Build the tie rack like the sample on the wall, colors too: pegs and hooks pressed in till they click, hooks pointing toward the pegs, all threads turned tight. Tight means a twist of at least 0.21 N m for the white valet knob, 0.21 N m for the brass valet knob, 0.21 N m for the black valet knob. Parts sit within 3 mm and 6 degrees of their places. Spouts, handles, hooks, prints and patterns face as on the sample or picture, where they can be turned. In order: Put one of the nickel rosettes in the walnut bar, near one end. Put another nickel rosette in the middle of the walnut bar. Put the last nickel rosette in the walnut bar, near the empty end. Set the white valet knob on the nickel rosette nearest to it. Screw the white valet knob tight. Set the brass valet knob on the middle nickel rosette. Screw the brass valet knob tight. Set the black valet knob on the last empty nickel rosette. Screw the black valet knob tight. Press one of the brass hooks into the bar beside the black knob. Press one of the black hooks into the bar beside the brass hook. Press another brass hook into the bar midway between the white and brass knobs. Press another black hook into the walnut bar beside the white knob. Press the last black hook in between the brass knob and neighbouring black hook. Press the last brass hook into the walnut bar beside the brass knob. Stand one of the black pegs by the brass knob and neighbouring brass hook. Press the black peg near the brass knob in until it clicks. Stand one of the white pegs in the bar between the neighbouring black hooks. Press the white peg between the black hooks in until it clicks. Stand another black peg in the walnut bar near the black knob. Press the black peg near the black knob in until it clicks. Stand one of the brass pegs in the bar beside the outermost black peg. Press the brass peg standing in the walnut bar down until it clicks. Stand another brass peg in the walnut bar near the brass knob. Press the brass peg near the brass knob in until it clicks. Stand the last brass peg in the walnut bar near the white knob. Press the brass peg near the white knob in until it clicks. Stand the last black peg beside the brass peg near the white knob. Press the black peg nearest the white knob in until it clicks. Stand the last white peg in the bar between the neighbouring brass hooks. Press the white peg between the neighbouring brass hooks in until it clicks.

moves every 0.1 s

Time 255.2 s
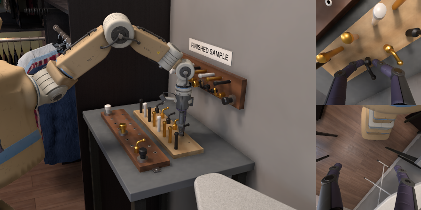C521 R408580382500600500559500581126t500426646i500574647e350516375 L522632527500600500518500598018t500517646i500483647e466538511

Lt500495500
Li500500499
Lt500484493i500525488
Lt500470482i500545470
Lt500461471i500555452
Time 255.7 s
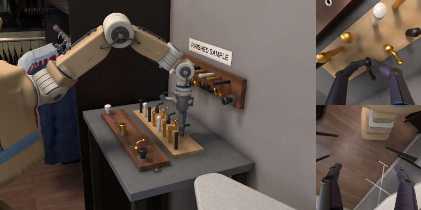C521 R408580382500600500559500581126t500426646i500574647e350516375 L522632527500600500518500598011t500513645i500485646e466538511

L498497500i500553453
L498494500i500553453
L499490500t500463473i500554453
L499484500
L497476499
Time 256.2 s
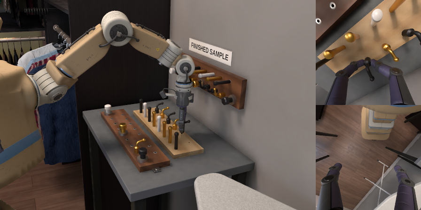C521 R408580382500600500559500581126t500426646i500574647e350516375 L522627527500600500518500598010t500511645i500485646e465536511

L492465496
L484459492499499500500e482481492
L471467485499498500500e478478480
L459481479500498501500e476479469
L453491476499498501500e475482464
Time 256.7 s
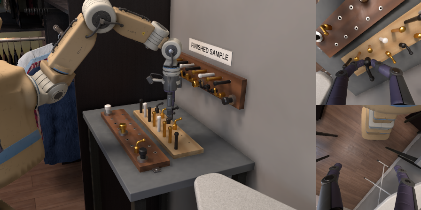C521 R408580382500600500559500581126t500426646i500574647e350516375 L508613519501600499515500599010t500511645i500485646e453525503

L451497475499498501500e476488462
L452499475499498501500e474491463
L452500475499498501500e474495463
L454504476499498501500e475498466
L457509478499498501500e478500472
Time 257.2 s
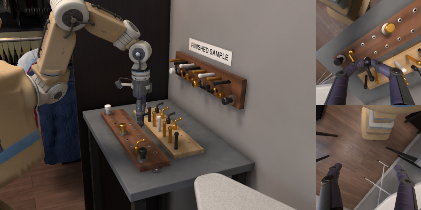C521 R408580382500600500559500581126t500426646i500574647e351516375 L483614506501600498511502599010t500511645i500485646e437520482

L470515485
L485517493499499501500
L494511498
L498503500
hold
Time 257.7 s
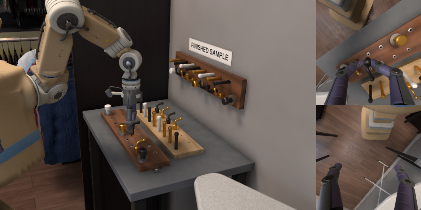C521 R408580382500600500559500581126t500426646i500574647e351516375 L477620504500600497510503599010t500511645i500485646e435521477

hold
L499508500500493500500
L500518500500487499500
L500519500500490499500
L499514500
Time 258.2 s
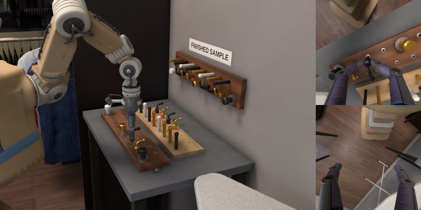C521 R408580382500600500559500581126t500426646i500574647e351516375 L477627504501600497497503600010t500511645i500485646e439523476

L499509500
L499505500
L498502500
L498501500
L499500500
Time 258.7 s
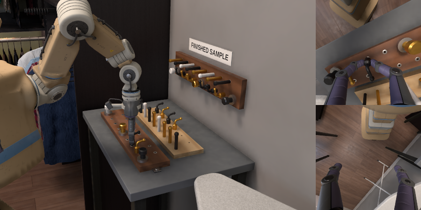C521 R408580382500600500559500581126t500426646i500574647e351516375 L477630504501600497497503600010t500511645i500485646e442525476

hold
hold
L499502500
L499506500
L499507500
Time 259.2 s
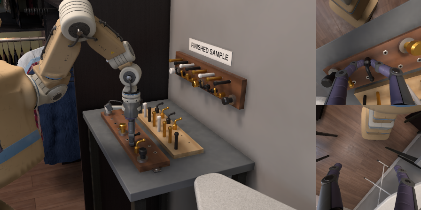C521 R408580382500600500559500581126t500426646i500574647e351516375 L477631504501600497497503600010t500511644i500485646e443526476

L499507500t500464475i500554453
L499509500
L500509499t500464474i500554454
hold
hold
L500504500
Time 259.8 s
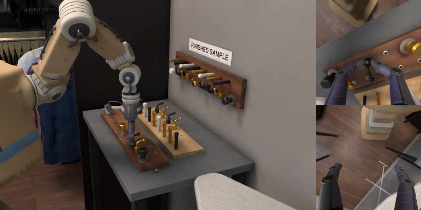C521 R407580381500600500559500581126t500426646i500574647e351516375 L477632504501600497497503600010t500511644i500485645e444526476

L500500500
L500498500
L500497500
hold
L500497500
hold
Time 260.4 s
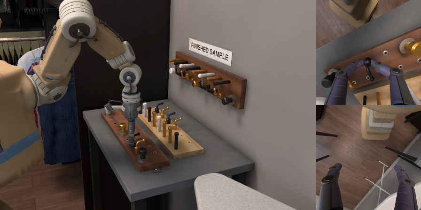C521 R408580382500600500559500581126t500426646i500574647e351516375 L477632504501600497497503600010t500512644i500485646e443526476

hold
L500498500t500479489i500533482
L500499500t500500499i500501500
Lt500502500i500498500
L500497500t500504500i500496500
L499490500t500506501i500494500e493495503
L499480501t500508501i500494500
L500468506500499500500t500506501i500496500
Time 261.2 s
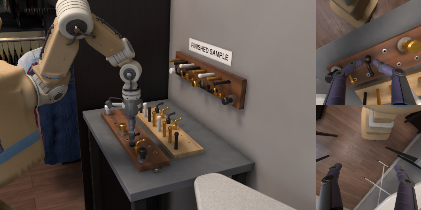C521 R408580382500600500559500581126t500426646i500574647e351516375 L477627504501600497497503600024t500520645i500479646e440524477

L503462512500497500500
L508468525501495500500
L514479538501494501500
L517489545501493501500e518498533
L517494547501492500500
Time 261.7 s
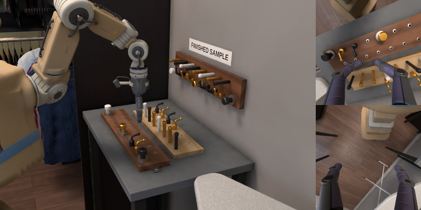C521 R408580382500600500559500581126t500426646i500574647e351516375 L484614519500600498488502599029t500523646i500477646e440519488

L516497546501492500500
L516498547501492500500
L517498546501492499500
L517499546501492499500
L516500545501492500500
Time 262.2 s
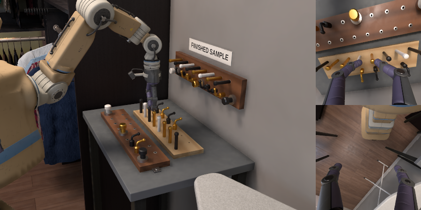C521 R408580382500600500559500581126t500426646i500574647e351516375 L494613545500600498473502596029t500523646i500477646e451523509

L516501544501493500500
L516505544502493499500
L515510541502494499500
L510513528501495499500
L505514515
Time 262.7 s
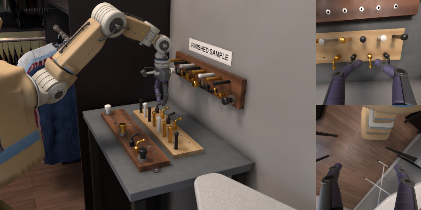C521 R408580382500600500559500581126t500426646i500574647e351516375 L503618566500600499461501592029t500523646i500477646e457533528

L501507505501499499500
hold
hold
L498499500500500500500
hold
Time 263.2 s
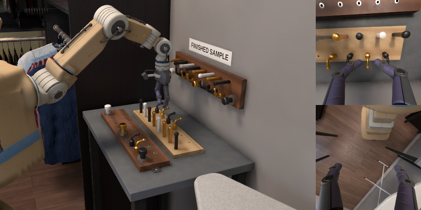C521 R408580382500600500559500581126t500426646i500574647e351516375 L503621568500600500460500592029t500523646i500477646e458534529

L499500499
L499506499
L500514499
L500520500
L499520500
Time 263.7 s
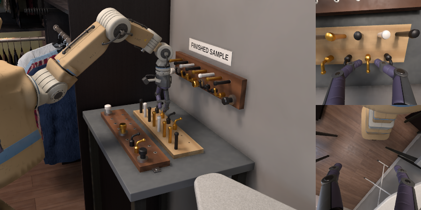C521 R408580382500600500559500581126t500426646i500574647e351516375 L504627568500600500460500592029t500523646i500477646e460537529

L498515500
L498509499
L499504499
L499500499500501500500
hold
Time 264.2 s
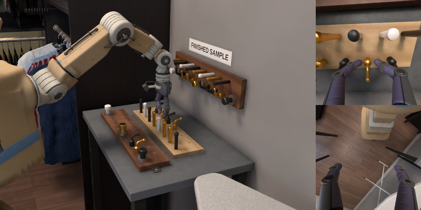C521 R408580382500600500559500581126t500426646i500574647e350516375 L504632568500600500461500592029t500523646i500477646e462539529

L498498500t500496500i500504500
hold
Li500504500
Lt500496500i500504500
Li500504500
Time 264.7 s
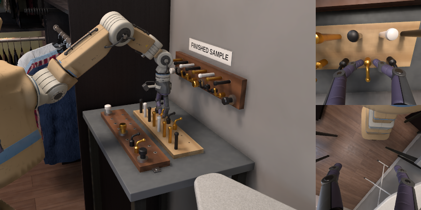C521 R408580382500600500559500581126t500426646i500574647e351516375 L504632568500600500461500592020t500518646i500482646e462539529

Lt500496500i500504500
Lt500496500i500505500
Lt500496500i500499500
Lt500486494i500523490
Lt500472483i500543471
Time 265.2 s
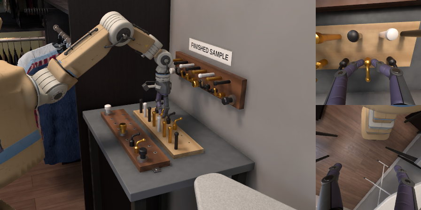C521 R408580382500600500559500581126t500426646i500574647e351516375 L504632568500600500461500592013t500514646i500484647e462539529

Lt500463472i500554452
L499495500i500552454
L499490500t500468478i500549461
L498483499t500474485i500544470
L496476498t500479489i500538477
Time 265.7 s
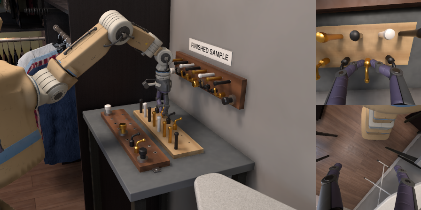C521 R408580382500600500559500581126t500426646i500574647e350516375 L504629568500600500461500592010t500511644i500485646e461538529

L486467494t500484493i500531484
L475462490t500484493
L465464486499499500500t500481491i500533482
L458471483t500476487i500538477e480477472
L453480481t500472483i500542471e488484466
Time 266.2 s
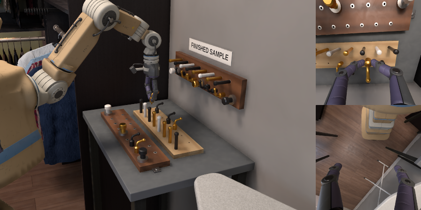C521 R408580382500600500559500581126t500426646i500574647e351517375 L490612562501600499460501592011t500513645i500486646e451524519

L450488480499500500500t500469480i500546466e492489464
L450496480498499500500t500466477i500550460
L450502480t500463474i500553454
L453511482t500464474
L458519484499500501500
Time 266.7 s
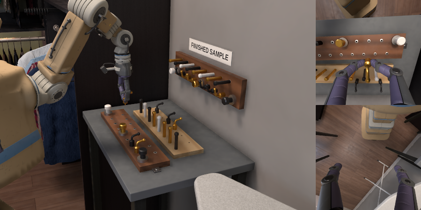C521 R408580382500600500559500581126t500426646i500574647e351516375 L464611552502600498459503591009t500512644i500486646e446520501

L472522489
L486520495
L494511499t500466476i500551457
L497503500t500469480i500548463
Lt500474485i500542471
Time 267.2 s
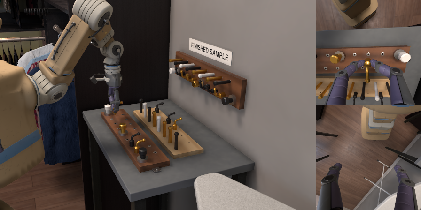C521 R408580382500600500559500581126t500426646i500574647e351516375 L456620549501600497459503591009t500512644i500486646e449522501

Lt500479490i500536479
L500497500t500484493i500530485
L503489501
L509482504
L524480511
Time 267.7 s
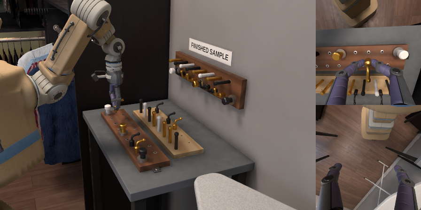C521 R408580382500600500559500581126t500426646i500574647e351516375 L458616550501600497459503591011t500513645i500486646e448521500

L539482516
L547488520501501500500t500480490i500532482
L550494521t500476487i500537477
L550498520501500499500t500472483i500542471
L549502520501500499500t500468480i500546466
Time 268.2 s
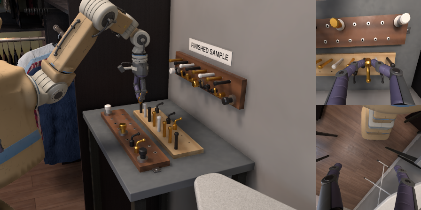C521 R408580382500600500559500581126t500426646i500574647e351517375 L484611560499600498460501592010t500513645i500486646e452524514

L547509520501501499500t500466477i500549460
L543515518501501499500t500463473i500552453
L529519512
L514518506t500464474
L503511502
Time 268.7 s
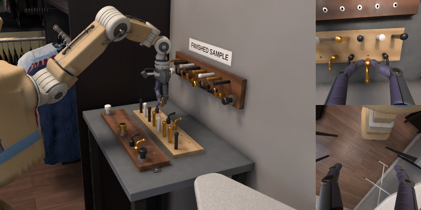C521 R408580382500600500559500581126t500426646i500574647e350516375 L503620567499600499461501592009t500511644i500486646e460535528

L499502500501500499500t500466477i500551457
L498499500t500471482i500546466
Lt500476486i500541473
L499500500500500499500t500481491i500534481
L498508500499500498500t500484493i500530484
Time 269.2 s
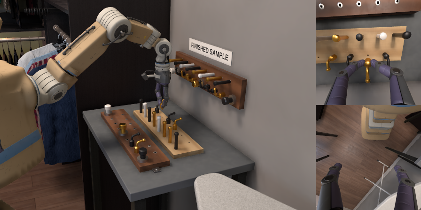C521 R408580382500600500559500581126t500426646i500574647e351516375 L503621567500600500461500592010t500512644i500486646e460536527

L498516500498500497500
L498518500
L498515500499500499500
L498509500
L498504499
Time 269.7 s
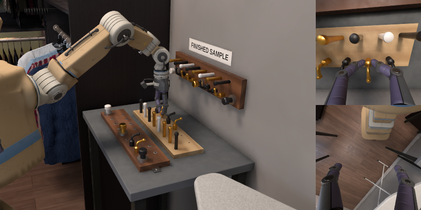C521 R408580382500600500559500581126t500426646i500574647e351516375 L503630568503600497461504592011t500513645i500486646e463539529

L498501499
L499500500
L499500500t500482491i500529484
hold
hold
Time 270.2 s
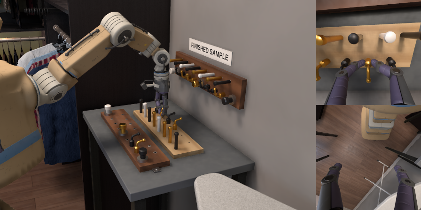C521 R408580382500600500559500581126t500426646i500574647e350516375 L503631568503600497461504592011t500513645i500486646e463540529

hold
hold
L498501500
L498504500t500486494i500522490
L498504500t500495498i500508497
Lt500501500i500499500
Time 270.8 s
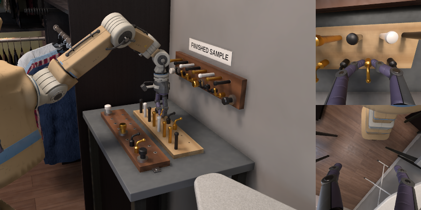C521 R408580382500600500559500581126t500426646i500574647e350516375 L503632568503600497461504592011t500513645i500486646e464540529

Lt500504500i500497500
Lt500505500i500496500
Lt500508501i500494500
Li500494500
Li500496500
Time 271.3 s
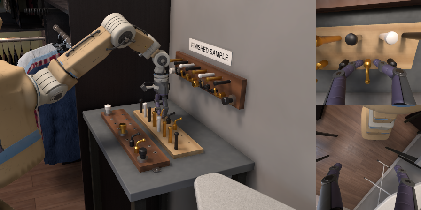C521 R408580382500600500559500581126t500426646i500574647e351516375 L503633568503600497461504592026t500521646i500479646e464541529

L499497499
L499491499
L499484500
L498475500501500501500
L499469499
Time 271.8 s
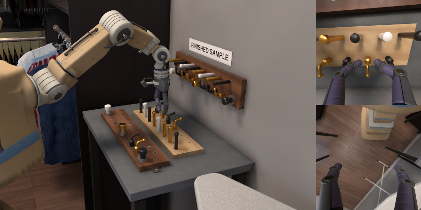C521 R408580382500600500559500581126t500426646i500574647e350516375 L503627568502600498461503592029t500523646i500477646e462538528

L500476500501501501500
L501487501502501502500
hold
hold
hold
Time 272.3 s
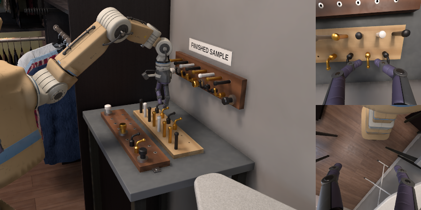C521 R408580382500600500559500581126t500426646i500574647e351516375 L504621568500600500461500592029t500523646i500477646e460536528

hold
hold
hold
L499507500
L499515500500499500500
L499520500
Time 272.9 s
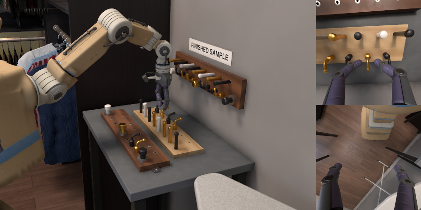C521 R408580382500600500559500581126t500426646i500574647e351516375 L504624568500600500461500592029t500523646i500477646e462538528

L499520500
L498515500
L498509499
hold
L499499500
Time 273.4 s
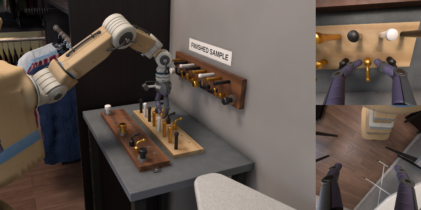C521 R408580382500600500559500581126t500426646i500574647e350516375 L504632568500600500461500592029t500523646i500477646e464541528

L499498500
Lt500495500i500505500
hold
Lt500495500
Lt500495500i500505500
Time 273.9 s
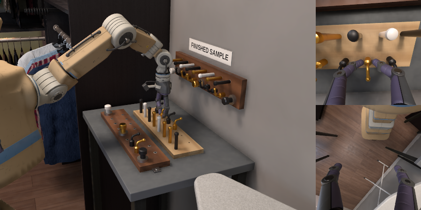C521 R408580382500600500559500581126t500426646i500574647e351516375 L504632568500600500461500592019t500517646i500482646e465541528

Lt500495500i500505500
Lt500495500
Lt500499499i500502499
Lt500483492i500525488
Lt500469481i500544470
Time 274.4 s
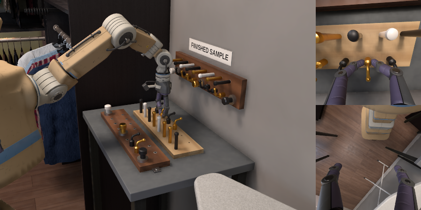C521 R408580382500600500559500581126t500426646i500574647e351516375 L504632568500600500461500592012t500513646i500485646e464541528

Lt500460471i500553454
L498496500
L498493500
L498487500t500465475i500551458
L499480500t500469481i500547467
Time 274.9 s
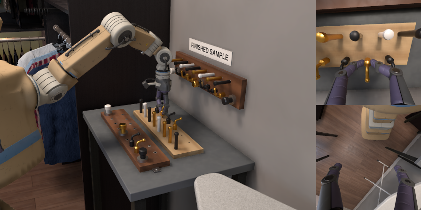C521 R408580382500600500559500581126t500426646i500574647e350516375 L504629568500600500461500592010t500511644i500485646e464540528

L495470497t500474485i500541474
L487459494t500480490i500534481
L475458490499500499500t500483492i500530485
L462467485t500478489i500535480
L454478482499499500500t500474485i500540475
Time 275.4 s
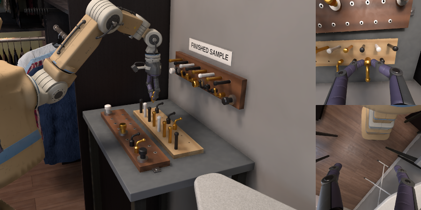C521 R408580382500600500559500581126t500426646i500574647e351516375 L491611563502600499461501592011t500513645i500485646e454527520

L450488479t500470481i500544469
L448496479499500501500t500466478i500548463
L448501479498500501500t500464474i500551457
L450508480t500463473i500553454
L453516481e498500479
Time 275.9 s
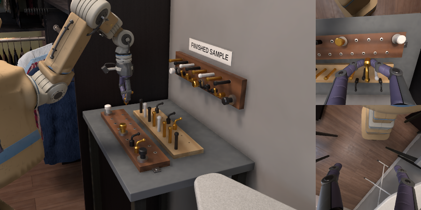C521 R408580382500600500559500581126t500426646i500574647e351516375 L464612552502600498460503591010t500511644i500485646e447521503

L462520485499499501500
L478521492
L490517497
L496507498t500465476i500551457
Lt500469480i500548464
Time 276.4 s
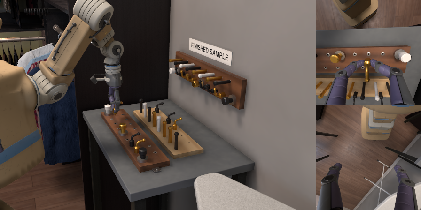C521 R408580382500600500559500581126t500426646i500574647e351517375 L457620549501600497459503591010t500511644i500485646e449522501

Lt500473485i500543472
Lt500479489i500536479
L499504501t500483493i500530485
L498514501500501500500t500483492
L498518500
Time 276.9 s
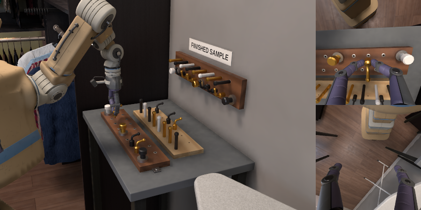C521 R408580382500600500559500581126t500426646i500574647e351517375 L456624549501600497459503591011t500513645i500485646e451524502

L498517500
L499512500t500481491
L499507500
L498503500
L498502500
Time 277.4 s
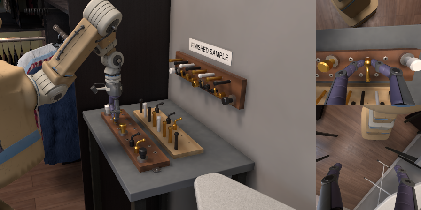C521 R408580382500600500559500581126t500426646i500574647e351517375 L456630550501600497460503591011t500513645i500485646e455527505

hold
hold
hold
L499502500
L499506500
L499508500
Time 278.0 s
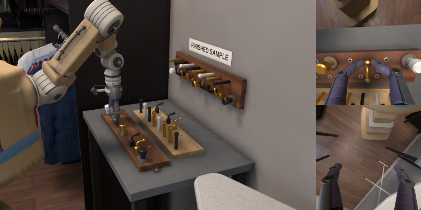C521 R408580382500600500559500581126t500426646i500574647e351517375 L456631550501600497460503591011t500513645i500485646e456528506

L499508499t500480490i500532482
L499509500t500476487i500538477
L499509500t500471483i500541473
L499509500t500468480i500545469
Lt500466477i500549463
